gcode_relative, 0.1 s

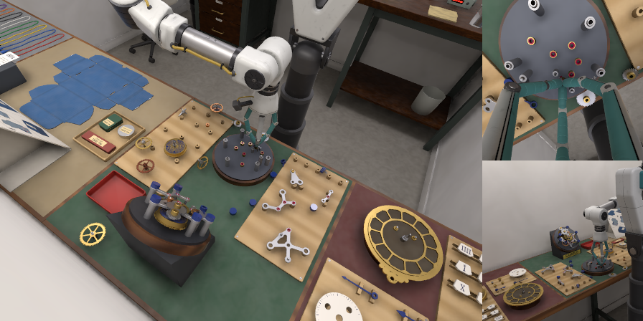R 289 -18 915, 1 1 -100, -92 -38 -2, 0, tips 0 -7 199, 6 3 199, -5 3 199. Camera 827 175 1547, -56 -25 -79, -50 86 8

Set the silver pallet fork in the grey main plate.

G91 G1 X0.0 Y0.0 Z0.0 A0.0 B0.0 C0.0 S0.0
